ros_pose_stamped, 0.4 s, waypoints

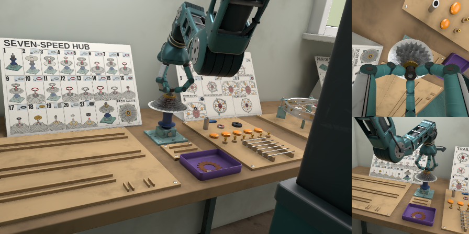R 563 -164 146, 0 0 -100, -100 7 0, 24, tips 0 -21 135, 18 10 136, -18 10 135. Base. Camera -198 317 367, 79 -53 -32, -53 -84 11
pose: {position: {x: 0.5631, y: -0.1637, z: 0.1461}, orientation: {x: -0.681, y: 0.732, z: -0.001, w: 0.000}}
gripper: {position: 0.0244}
thumb: {thumb_x: 0.0000, thumb_y: -0.0207, thumb_z: 0.1349}
index: {index_x: 0.0178, index_y: 0.0103, index_z: 0.1356}
middle: {middle_x: -0.0175, middle_y: 0.0101, middle_z: 0.1354}
base: {forward: 0.0000, left: 0.0000, turn_left: 0.000}

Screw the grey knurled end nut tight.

pose: {position: {x: 0.5617, y: -0.1639, z: 0.1456}, orientation: {x: -0.682, y: 0.731, z: 0.000, w: 0.000}}
gripper: {position: 0.0367}
thumb: {thumb_x: 0.0000, thumb_y: -0.0266, thumb_z: 0.1352}
index: {index_x: 0.0235, index_y: 0.0132, index_z: 0.1364}
middle: {middle_x: -0.0226, middle_y: 0.0136, middle_z: 0.1359}
base: {forward: 0.0000, left: 0.0000, turn_left: -0.001}
